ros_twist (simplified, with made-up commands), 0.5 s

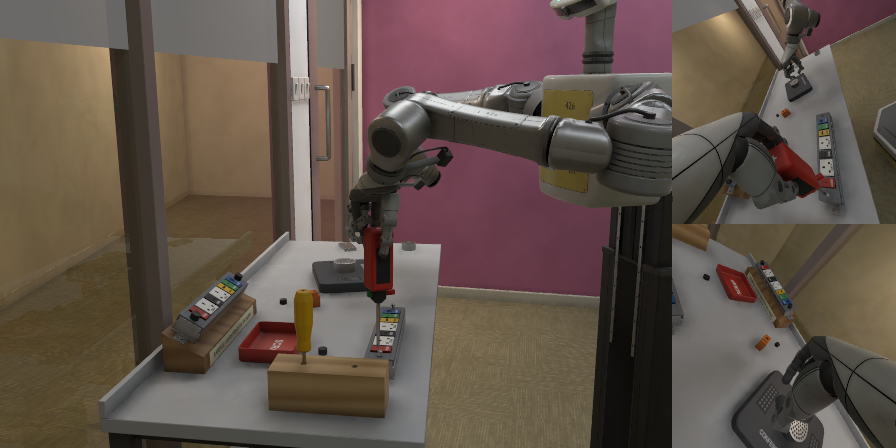R 537 -200 933, 2 -13 -99, 98 19 0, 8, tips 17 33 122, 19 68 124, 7 47 80, -11 43 71. L 618 285 1043, 1 1 -100, -19 98 1, 36, tips 14 -24 134, 26 -76 136, 8 -77 136, -11 -47 60. Base. Camera 879 1396 1325, -16 -96 -21, -99 17 -2

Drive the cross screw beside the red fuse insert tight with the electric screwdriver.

right_twist: {linear: {x: 0.000, y: 0.000, z: 0.000}, angular: {x: 0.00, y: 0.00, z: 0.00}}
right_gripper: {position: 0.008}
right_thumb: {thumb_x: 0.000, thumb_y: 0.000, thumb_z: 0.000}
right_index: {index_x: 0.000, index_y: 0.000, index_z: 0.000}
right_middle: {middle_x: 0.000, middle_y: 0.000, middle_z: 0.000}
right_ring: {ring_x: 0.000, ring_y: 0.000, ring_z: 0.000}
left_twist: {linear: {x: -0.002, y: -0.001, z: -0.005}, angular: {x: 0.00, y: 0.00, z: 0.00}}
left_gripper: {position: 0.021}
left_thumb: {thumb_x: 0.000, thumb_y: 0.000, thumb_z: 0.000}
left_index: {index_x: 0.000, index_y: 0.000, index_z: 0.000}
left_middle: {middle_x: 0.000, middle_y: 0.000, middle_z: 0.000}
left_ring: {ring_x: 0.000, ring_y: 0.000, ring_z: 0.000}
cmd_vel: {linear: {x: 0.000, y: 0.000}, angular: {z: 0.000}}
